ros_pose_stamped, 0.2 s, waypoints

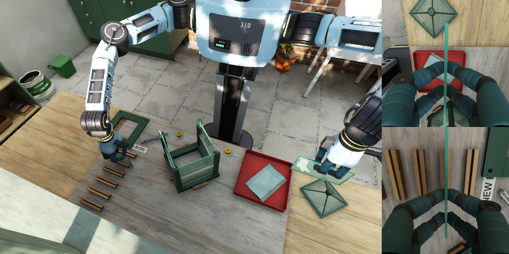R 587 -318 94, 0 0 -100, -100 4 0, 0, tips 19 -5 130, 19 7 130, -19 7 130, -19 -6 130. L 487 361 260, 0 0 -100, 100 -4 0, 0, tips 19 6 131, 19 -6 131, -19 -6 130, -19 6 130. Camera 846 125 810, -54 -25 -80, -35 93 -5
right_pose: {position: {x: 0.5866, y: -0.3182, z: 0.0944}, orientation: {x: 0.694, y: -0.720, z: 0.001, w: 0.000}}
right_gripper: {position: 0.0000}
right_thumb: {thumb_x: 0.0190, thumb_y: -0.0053, thumb_z: 0.1296}
right_index: {index_x: 0.0186, index_y: 0.0072, index_z: 0.1300}
right_middle: {middle_x: -0.0186, middle_y: 0.0068, middle_z: 0.1304}
right_ring: {ring_x: -0.0186, ring_y: -0.0057, ring_z: 0.1302}
left_pose: {position: {x: 0.4867, y: 0.3614, z: 0.2602}, orientation: {x: 0.721, y: 0.693, z: 0.000, w: 0.001}}
left_gripper: {position: 0.0000}
left_thumb: {thumb_x: 0.0188, thumb_y: 0.0063, thumb_z: 0.1311}
left_index: {index_x: 0.0186, index_y: -0.0059, index_z: 0.1307}
left_middle: {middle_x: -0.0186, middle_y: -0.0063, middle_z: 0.1302}
left_ring: {ring_x: -0.0186, ring_y: 0.0061, ring_z: 0.1303}

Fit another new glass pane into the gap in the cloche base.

right_pose: {position: {x: 0.5851, y: -0.3165, z: 0.1256}, orientation: {x: 0.694, y: -0.720, z: 0.001, w: 0.000}}
right_thumb: {thumb_x: 0.0190, thumb_y: 0.0164, thumb_z: 0.1157}
right_index: {index_x: 0.0186, index_y: -0.0259, index_z: 0.1057}
right_middle: {middle_x: -0.0186, middle_y: -0.0271, middle_z: 0.1053}
right_ring: {ring_x: -0.0186, ring_y: 0.0272, ring_z: 0.1050}
left_pose: {position: {x: 0.4866, y: 0.3613, z: 0.2605}, orientation: {x: 0.721, y: 0.693, z: 0.000, w: 0.001}}
left_thumb: {thumb_x: 0.0190, thumb_y: -0.0158, thumb_z: 0.1189}
left_index: {index_x: 0.0186, index_y: 0.0309, index_z: 0.0999}
left_middle: {middle_x: -0.0186, middle_y: 0.0270, middle_z: 0.1057}
left_ring: {ring_x: -0.0186, ring_y: -0.0279, ring_z: 0.1034}
